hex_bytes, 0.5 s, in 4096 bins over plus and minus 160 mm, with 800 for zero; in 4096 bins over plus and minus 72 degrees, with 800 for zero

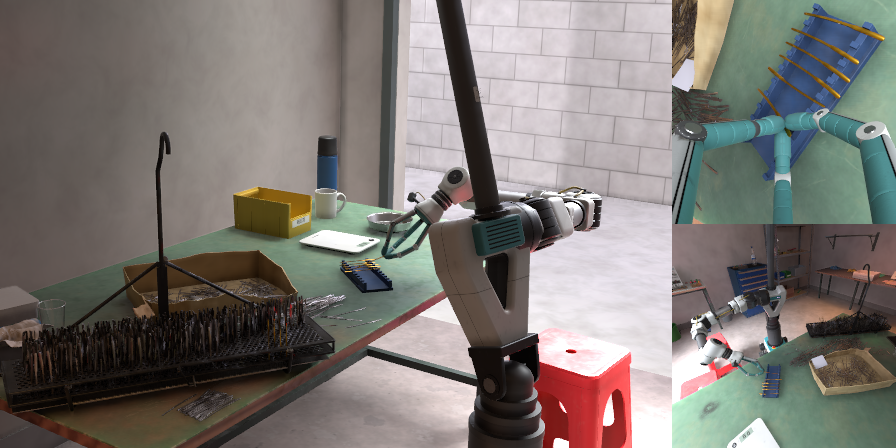R 154 764 2441, -71 67 -21, 64 74 20, 2, tips 0 -6 199, 7 3 199, -7 3 199. Base. Camera 843, 0 27 96, 100 -1 0

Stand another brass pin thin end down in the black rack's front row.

5505357486F78325FBFF9800800800800800800800800800800800800
